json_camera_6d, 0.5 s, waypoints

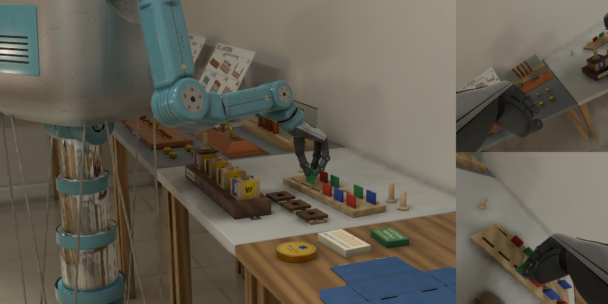R 202 44 1866, 4 97 24, 91 -13 39, 0, tips 15 40 125, 21 55 126, 4 55 125. L -362 -175 2216, 15 98 14, -85 20 -49, 12, tips 15 -33 124, 21 -60 126, 4 -61 125. Base. Camera 553, -3 -97 -23
{"right": {"position": [0.202, 0.044, 1.866], "rotation": [-0.410, -0.201, 0.890, 0.911, -0.128, 0.391], "gripper": 0.000, "thumb": [0.015, 0.040, 0.125], "index": [0.021, 0.055, 0.126], "middle": [0.004, 0.055, 0.125]}, "left": {"position": [-0.362, -0.175, 2.216], "rotation": [0.503, 0.046, -0.863, -0.852, 0.198, -0.485], "gripper": 0.012, "thumb": [0.015, -0.033, 0.124], "index": [0.021, -0.060, 0.126], "middle": [0.004, -0.061, 0.125]}, "base": [0.000, 0.000, 0.000]}

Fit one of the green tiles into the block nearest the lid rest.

{"right": {"position": [0.105, 0.022, 1.797], "rotation": [-0.357, -0.210, 0.910, 0.932, -0.141, 0.333], "gripper": 0.000, "thumb": [0.016, 0.051, 0.120], "index": [0.021, 0.047, 0.123], "middle": [0.005, 0.052, 0.124]}, "left": {"position": [-0.363, -0.175, 2.216], "rotation": [0.503, 0.046, -0.863, -0.852, 0.198, -0.485], "gripper": 0.012, "thumb": [0.015, -0.033, 0.124], "index": [0.021, -0.061, 0.126], "middle": [0.004, -0.061, 0.125]}, "base": [0.000, 0.000, -0.001]}
